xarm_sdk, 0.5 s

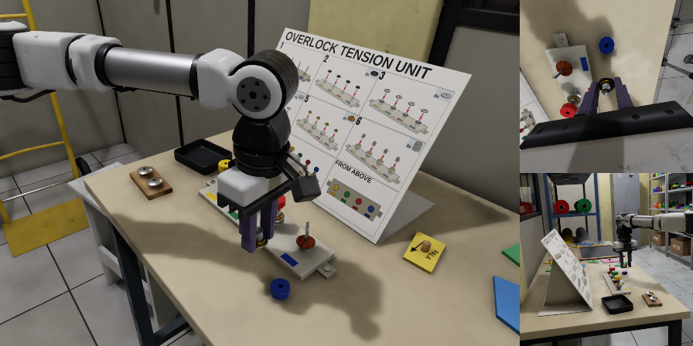R 722 -45 66, -1 0 -100, -99 -17 1, 29. Camera 478 -342 417, 54 65 -54, 78 -62 3
arm.set_servo_cartesian([721.9, -45.2, 65.8, 179.7, 0.2, -80.3])
arm.set_gripper_position(221)

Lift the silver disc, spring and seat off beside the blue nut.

arm.set_servo_cartesian([715.7, -43.4, 13.5, 179.6, 0.3, -83.5])
arm.set_gripper_position(190)
